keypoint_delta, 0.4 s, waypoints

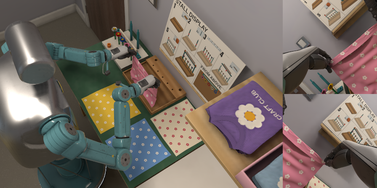R 88 1171 744, 48 82 30, 70 -57 43, 0, tips 13 44 124, 22 48 125, 4 43 123. L -42 1186 929, 48 82 30, -70 57 -43, 0, tips 19 -73 112, 21 -77 126, 5 -41 119. Base. Camera 1399, 1 86 51, 100 -2 0

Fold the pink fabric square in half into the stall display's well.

R522518512498501501498502501t507535480i496476486m501492495 L522518513498502498504497502t501493494i500506499m500501500 B500500500
